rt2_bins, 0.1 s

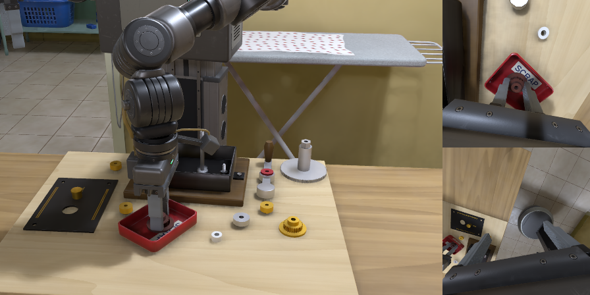R 457 -193 1138, 1 1 -100, -73 -68 -1, 110. L 675 190 910, 0 0 -100, 99 12 0, 29. Base. Camera 1326 458 1390, -87 -22 -45, -25 97 1

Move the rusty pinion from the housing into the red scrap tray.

0 128 128 128 128 128 128 0 128 128 128 128 128 128 162 128 128 128
